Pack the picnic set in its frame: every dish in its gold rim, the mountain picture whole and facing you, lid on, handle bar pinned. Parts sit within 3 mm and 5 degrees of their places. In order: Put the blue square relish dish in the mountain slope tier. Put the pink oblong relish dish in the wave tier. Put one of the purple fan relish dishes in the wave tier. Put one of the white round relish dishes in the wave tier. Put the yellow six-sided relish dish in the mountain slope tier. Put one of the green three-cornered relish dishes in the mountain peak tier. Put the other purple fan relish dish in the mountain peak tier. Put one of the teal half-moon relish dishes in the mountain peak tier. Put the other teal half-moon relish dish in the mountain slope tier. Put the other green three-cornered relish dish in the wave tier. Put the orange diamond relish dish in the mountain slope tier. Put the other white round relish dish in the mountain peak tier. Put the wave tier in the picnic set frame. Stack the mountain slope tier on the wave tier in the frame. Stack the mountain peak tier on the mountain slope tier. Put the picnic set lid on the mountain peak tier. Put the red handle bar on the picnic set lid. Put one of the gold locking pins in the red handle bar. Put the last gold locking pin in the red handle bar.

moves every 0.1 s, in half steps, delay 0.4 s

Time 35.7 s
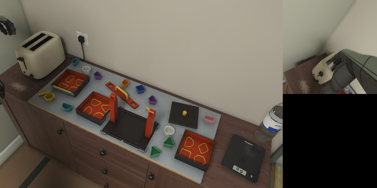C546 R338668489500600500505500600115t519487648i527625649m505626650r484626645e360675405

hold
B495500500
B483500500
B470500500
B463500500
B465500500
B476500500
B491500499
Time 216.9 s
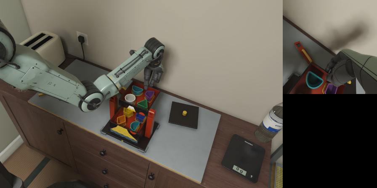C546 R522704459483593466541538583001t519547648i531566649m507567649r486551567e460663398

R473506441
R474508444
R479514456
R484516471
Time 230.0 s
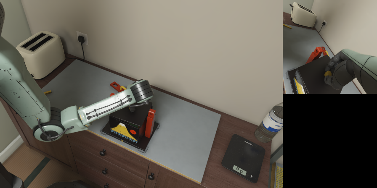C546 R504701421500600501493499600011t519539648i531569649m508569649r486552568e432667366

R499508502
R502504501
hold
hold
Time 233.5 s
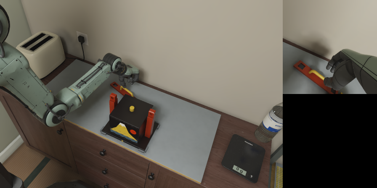C546 R496722480502600502568497574027t519533649i531579650m508580649r486549580e429665382

hold
hold
hold
R502516501500502500500
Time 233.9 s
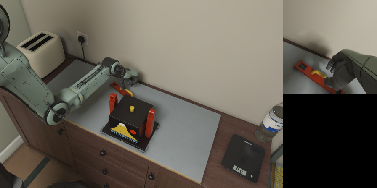C546 R495726480503600502568496573027t519533649i531579650m508580649r486549580e429665382

R502532501
R501536503
R501528503
R500514500
hold
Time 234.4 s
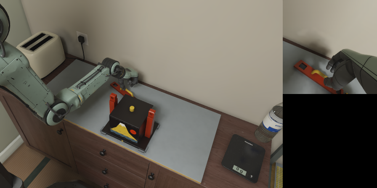C546 R495728480503600502569496573027t519533649i531579650m508580649r486549580e429665383

hold
Rt500505499i500497500m500497500
Rt500506499i500496500m500496500
R500502500i500496500
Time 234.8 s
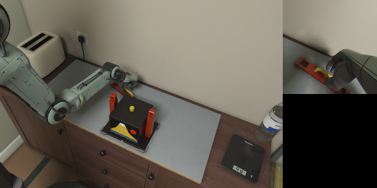C546 R496733481503600502569496573027t519533649i531579650m508580649r486549580e429665383

Rt500503500i500495500m500496500
Rt500502500i500495500m500496500
Rt500502500i500495500m500496500
Rt500503500i500495500m500496500
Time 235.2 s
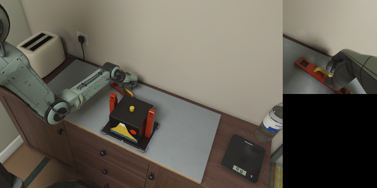C546 R496733481503600502569496573020t519537648i531576650m508577649r486549580e429665383

Rt500503500i500495500m501496500
Rt500501500i500495500m501496500
Rt500498500i499500500m500496500
Rt500501500i499498499m499500500
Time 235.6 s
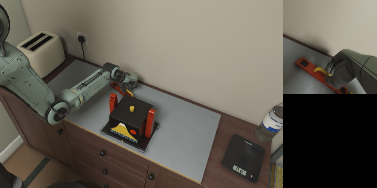C546 R496733481503600502569496573012t519540648i531571650m508572649r486549580e429665383

Rt501508498i499496498m499499499r500500499
Rt501515496i499493498m500497498r500500496
Rt501517495i499492497m500494497
R500490500t501515495r500500496
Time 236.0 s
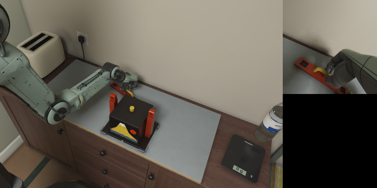C546 R496733481503600503569496573010t519539649i531568650m508568650r486549580e429665383

R500472500i498491497m499493497r500500497
R502448492500496500500r500500497
R506424478499490502500r500501497
R511410460499484502500
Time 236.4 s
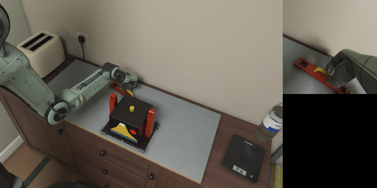C546 R496733481503600502569496573007t519542648i531567650m508569649r487549576e429665383

R514408446500480500500m500494497r500501497
R515412437500478500500
R517416434499476502500r500501497
R517418429499478502500
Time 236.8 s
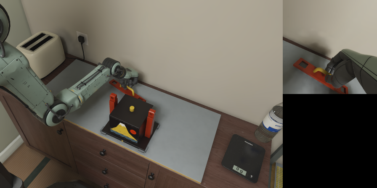C546 R496720477502600502565497576007t519542648i531567650m507569649r486549572e428666379

R514422425497480501500
R513426420497484501500r500501499
R512428417499488502500
R511434412499492502500
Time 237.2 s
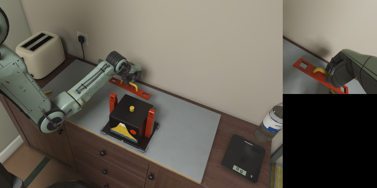C546 R500701464502600503551496586007t519542648i531567650m508569649r486550569e428667374

R510440409
R509450406
R506464404497502501500
R503488421
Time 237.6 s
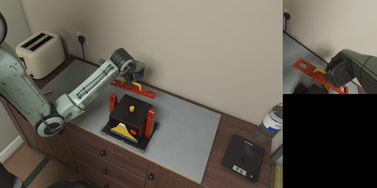C546 R502685446502600504542496591007t519542648i531567650m508569649r486552568e429667370

R503518454499502502500
R502528480
R500516496
R502504501
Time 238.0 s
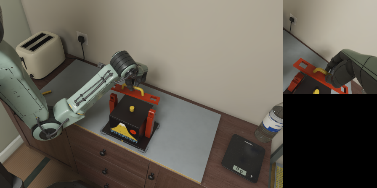C546 R503676426502600504542496591007t519542648i531567650m508569649r486552568e428667366

hold
hold
R501502498502506501500
R501508498503512502500
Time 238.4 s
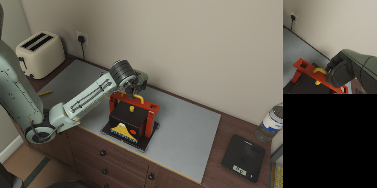C546 R504680422501600503542496591007t519542648i531567650m508569649r486552568e426668365

R498514499502510501500
R498520499
R500524500501502498500
R502524501
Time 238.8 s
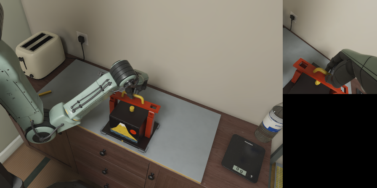C546 R504680422501600504545496589007t519542648i531567650m508569649r486552568e424668365

R500524500500500500500
R498524499
R500520500
R500516500t503515496
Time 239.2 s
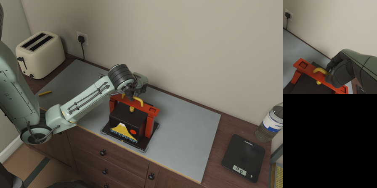C546 R504685422501600505548495588007t519542648i531567650m508569649r486552568e421668364

R500510500
hold
hold
Rt501507498i499496499m500497499
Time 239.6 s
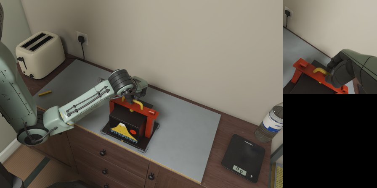C546 R504690422501600505548495588007t519542648i531567650m508569649r486552568e419668363

Rt500500499i500499500m500499500
Rt500499500i500501500m500501500
hold
Rt501500500i500501500m500501500
Rt500499500i500501500m500502500
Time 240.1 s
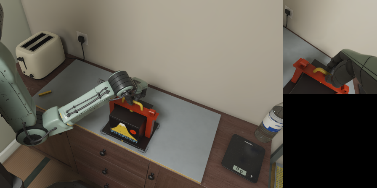C546 R504690422501600505548495588008t519541649i531568650m508569650r486552568e419668363

Rt500495500i500505500m500505500r500500501
Rt500492500i500510500m500509500r500498505
Ri500510500r500499506
Rt500497500r500499506
Rr500499506
